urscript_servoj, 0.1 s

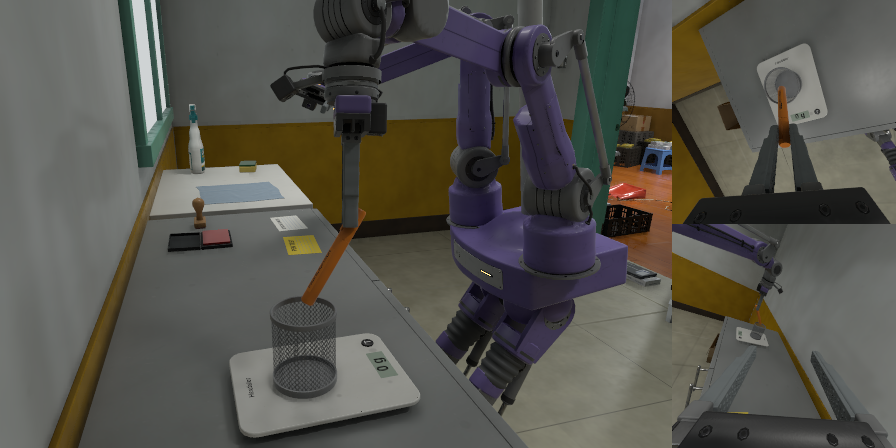R joints 17 -3 103 86 84 61, 445 -76 1179, 39 91 -12, 87 -32 37, 80. L joints 29 30 73 -5 74 139, 513 500 1077, 7 20 -98, -22 -95 -21, 15. Torso joints 279. Camera 680 1048 1246, -25 -92 -30, -96 26 0
servoj([0.3035, -0.0532, 1.7949, 1.5046, 1.4630, 1.0633]) # right
rq_move(0) # right
servoj([0.5030, 0.5171, 1.2684, -0.0794, 1.2889, 2.4326]) # left
rq_move(207) # left
set_torso([0.279])

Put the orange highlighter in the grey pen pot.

servoj([0.4927, 0.6124, 1.2797, -0.0855, 1.3516, 2.4341]) # left
rq_move(255) # left
